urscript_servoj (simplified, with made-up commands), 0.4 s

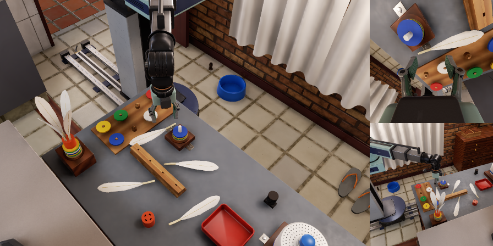R joints 42 90 98 98 0 -90 -12, 538 -441 73, 0 0 -100, -50 -87 0, 61. Torso joints 693. Base. Camera 1089 -887 915, -45 44 -78, 70 72 1
servoj([0.7349, 1.5668, 0.098, 0.098, 0.0001, -1.5624, -0.2110])
rq_move(92)
set_torso([0.693])
set_base([0.000, 0.000, 0.0000])

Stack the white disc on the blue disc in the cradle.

servoj([0.8192, 1.5506, 0.077, 0.077, -0.0010, -1.5550, -0.2951])
set_base([0.000, 0.000, 0.0001])
